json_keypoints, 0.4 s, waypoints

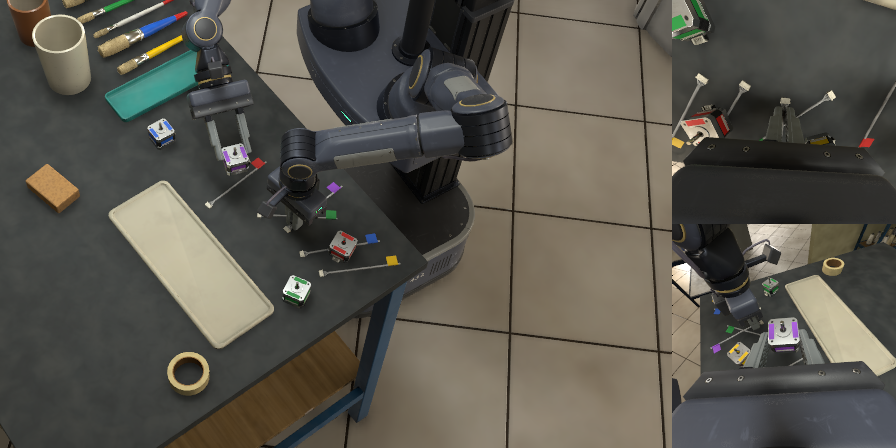R 505 148 993, 17 81 -56, 98 -20 0, 42. L 445 278 880, 0 0 -100, 25 -97 0, 5. Camera 997 1078 2484, -33 -40 -85, -84 53 7
{"right": {"points": [484.9, 51.1, 1061.1, 475.3, 154.3, 993.4, 535.6, 141.7, 993.6]}, "left": {"points": [444.9, 278.2, 1000.0, 448.5, 265.8, 880.1, 442.4, 289.9, 880.0]}}

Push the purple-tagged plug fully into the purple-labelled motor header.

{"right": {"points": [486.4, 89.2, 1061.1, 481.8, 191.6, 993.6, 532.4, 180.9, 993.8]}, "left": {"points": [431.8, 276.3, 1055.9, 432.8, 265.4, 936.0, 431.3, 285.8, 935.9]}}
